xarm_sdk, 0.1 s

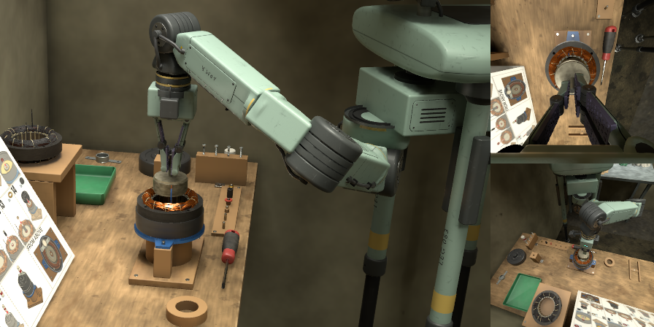R 626 -46 212, 0 0 -100, -92 39 0, 7. Base. Camera 994 1333 768, -33 -87 -36, -94 33 6
arm.set_servo_cartesian([626.0, -46.2, 212.0, -179.8, 0.1, -113.0])
arm.set_gripper_position(53)
base.move(0.0, 0.0, 0.0)

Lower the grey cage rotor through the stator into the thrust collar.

arm.set_servo_cartesian([624.9, -46.1, 188.5, -179.8, -0.1, -112.9])
arm.set_gripper_position(1)
base.move(0.1, -0.1, 0.0)
